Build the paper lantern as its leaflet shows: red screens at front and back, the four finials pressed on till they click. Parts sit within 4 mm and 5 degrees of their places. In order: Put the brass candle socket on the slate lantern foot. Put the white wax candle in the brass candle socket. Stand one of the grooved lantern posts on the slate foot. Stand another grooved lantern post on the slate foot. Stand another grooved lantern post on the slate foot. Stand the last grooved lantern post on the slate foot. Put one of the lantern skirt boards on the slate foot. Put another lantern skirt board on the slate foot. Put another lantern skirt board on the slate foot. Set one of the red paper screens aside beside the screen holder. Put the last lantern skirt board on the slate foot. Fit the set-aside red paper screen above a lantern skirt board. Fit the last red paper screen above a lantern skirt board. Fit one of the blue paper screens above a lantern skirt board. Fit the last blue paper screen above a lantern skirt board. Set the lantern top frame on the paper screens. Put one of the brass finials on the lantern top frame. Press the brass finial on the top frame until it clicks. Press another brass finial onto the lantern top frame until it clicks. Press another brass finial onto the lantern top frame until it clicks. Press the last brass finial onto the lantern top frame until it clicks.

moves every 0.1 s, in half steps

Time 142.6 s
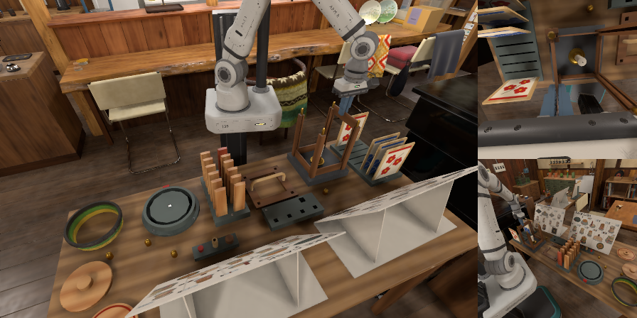C542 R595615434498600501405499468004e531502471

R500576500
R500580500
R500578500497500501500
R500574500494500510500
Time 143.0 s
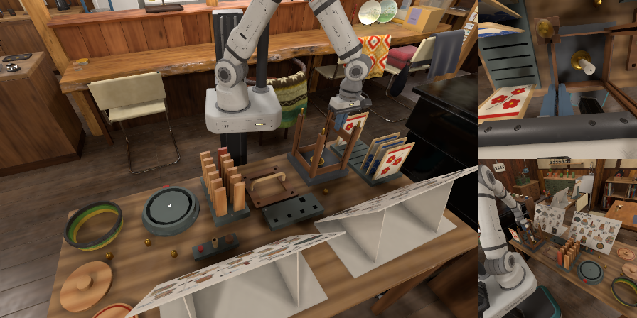C542 R595631434498600500405498468004e539507466

R500572500493500519500
R500572500495500516509
R497572501497500510500
R496570500498500503509
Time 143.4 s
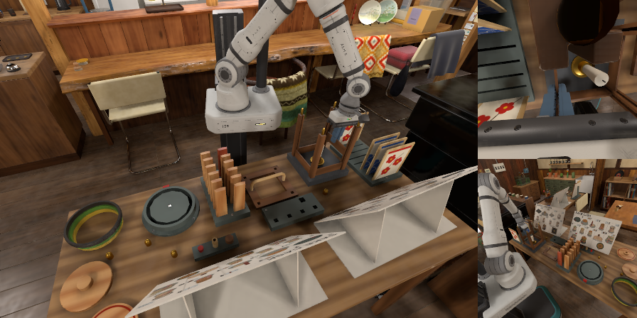C542 R595646434488599497406488468005e551515463

R497568501499500502500
R498556499
R500540500
R498520499
